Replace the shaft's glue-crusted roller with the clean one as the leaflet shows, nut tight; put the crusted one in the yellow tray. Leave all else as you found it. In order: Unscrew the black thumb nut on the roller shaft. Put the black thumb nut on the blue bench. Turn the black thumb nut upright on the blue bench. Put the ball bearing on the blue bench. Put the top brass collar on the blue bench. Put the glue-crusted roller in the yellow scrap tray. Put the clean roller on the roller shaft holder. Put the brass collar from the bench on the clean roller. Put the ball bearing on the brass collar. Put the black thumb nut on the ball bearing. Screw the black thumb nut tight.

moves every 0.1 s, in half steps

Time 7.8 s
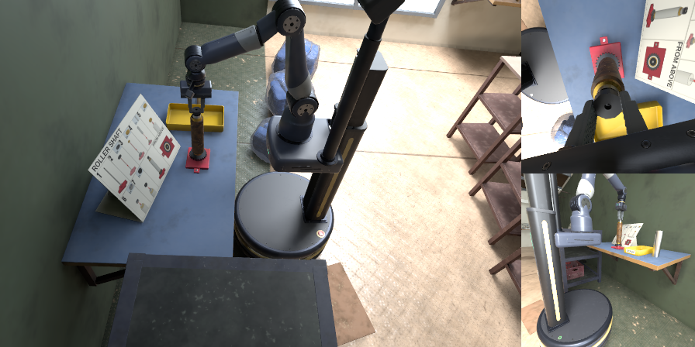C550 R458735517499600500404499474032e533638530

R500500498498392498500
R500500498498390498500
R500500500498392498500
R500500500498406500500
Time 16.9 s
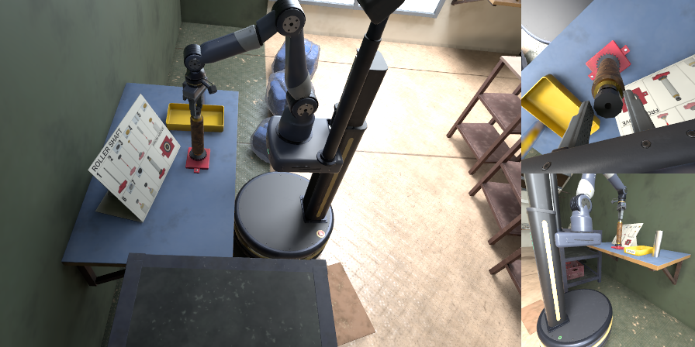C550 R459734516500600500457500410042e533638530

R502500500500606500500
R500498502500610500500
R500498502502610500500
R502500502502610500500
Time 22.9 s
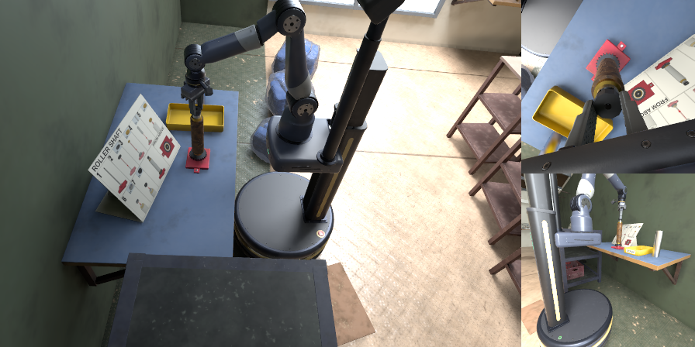C550 R459734516500600500454499411032e533638530

R502498500500430500510
R502498500498458498500
hold
hold
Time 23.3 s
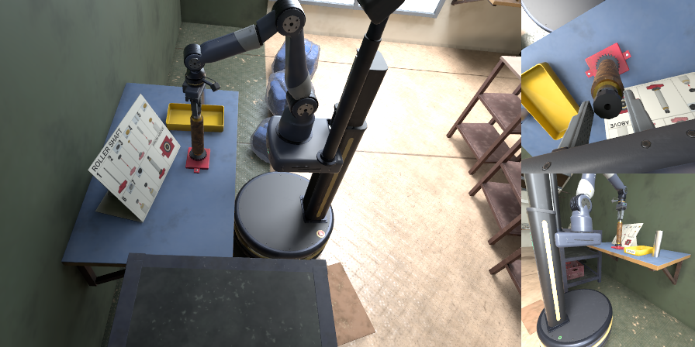C550 R459734516501600499486499401042e533638530

hold
hold
R500500502502546500500
R500500502502590500500
R500500502500606500500
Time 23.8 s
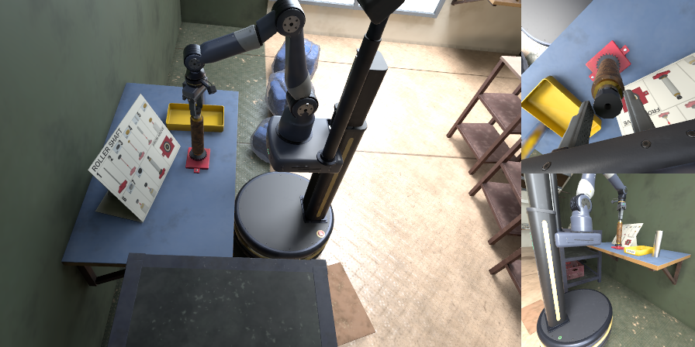C550 R458734516500600500454500411042e533638530

R502498502500608500500
R502498500502610500500
R502500500502610500500
R500500502500608500500
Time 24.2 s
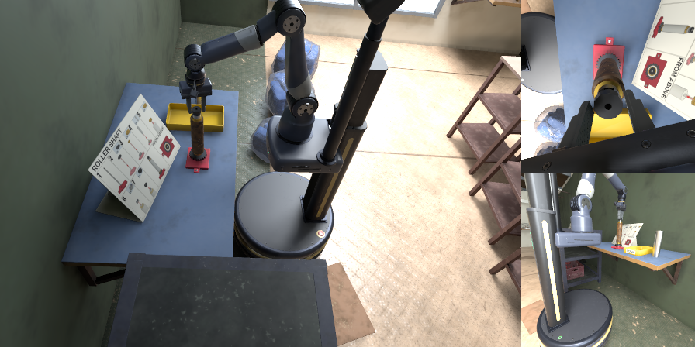C550 R459734516500600500403500474042e533638530

R500498502500610500500
R502498500502610500500
R502500500502610500500
R502500502500610500500
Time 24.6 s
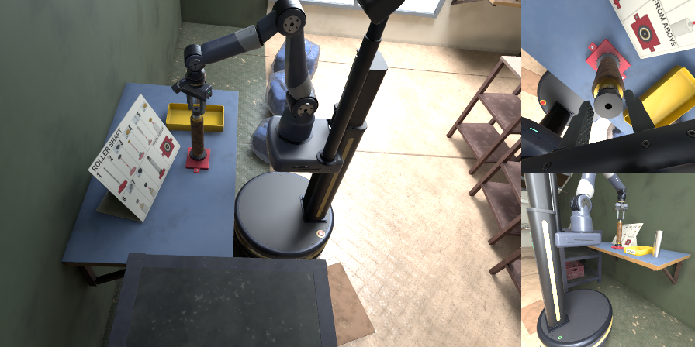C550 R459734516499600501416499554042e533638530

R500500502500612500500
R502498502500610500500
R502498500500608500500
R502498500500612500500
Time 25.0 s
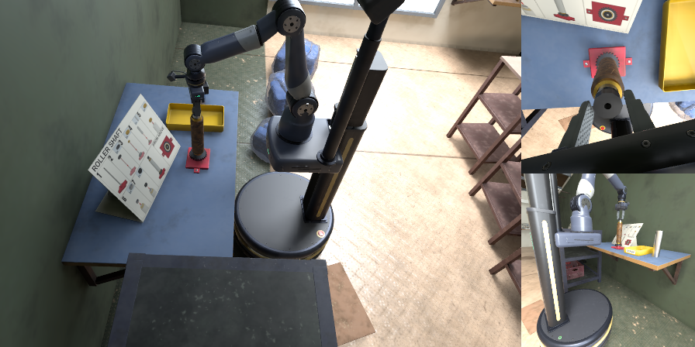C550 R459734517500600501485499599042e533638530

R500500500500610500500
R500500502500608500500
R502500502500610500500
R502498502502608500500
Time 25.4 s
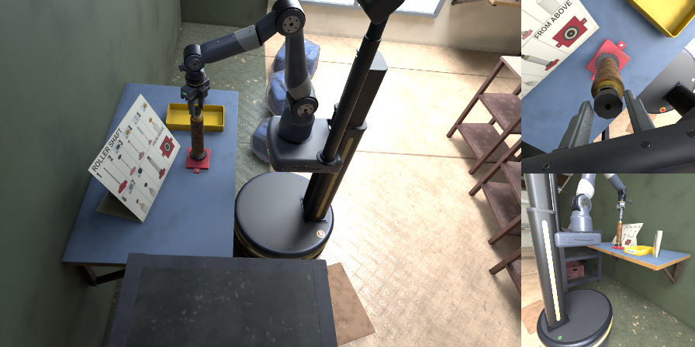C550 R459734517500600500563500578042e533638530

R502498500502608500500
R500500500500608500500
R500500500500606500500
R502498502500592500500
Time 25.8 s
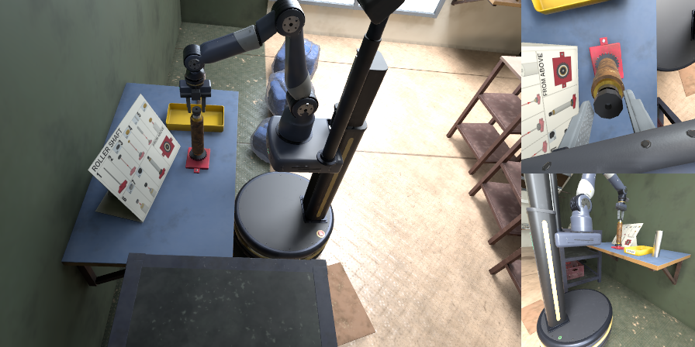C550 R458734516501600500600499507042e533638530

R502498502500570500500
R502500502500540500500
hold
hold
